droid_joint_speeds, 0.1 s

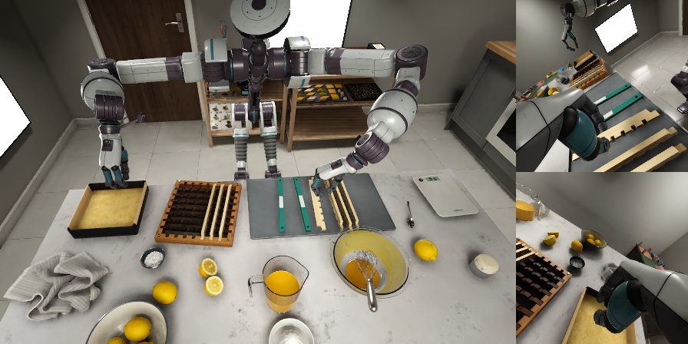R joints 118 89 -81 113 73 -68 35, 649 -538 179, 0 -1 -100, 99 -14 0, 15, tips 21 40 153, 30 75 154, 6 76 155. L joints 141 53 -124 101 -43 52 113, 685 203 81, 1 0 -100, 3 100 0, 14, tips 21 -41 153, 29 -76 154, 6 -76 155. Torso joints 425. Base. Camera 1414 -140 913, -71 8 -70, 10 99 0

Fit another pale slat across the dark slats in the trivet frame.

[0.00, 0.01, 0.00, 0.00, 0.00, 0.00, 0.00, 0.88, 0.000, 0.000, 0.000, 0.000, 0.000, 0.000, 0.000, 0.000, 0.000, -0.07, 0.10, -0.01, -0.03, -0.03, 0.03, -0.12, 0.88, 0.000, 0.000, 0.000, 0.000, 0.000, 0.000, 0.000, 0.000, 0.000, 0.000, 0.000, 0.000, 0.00]
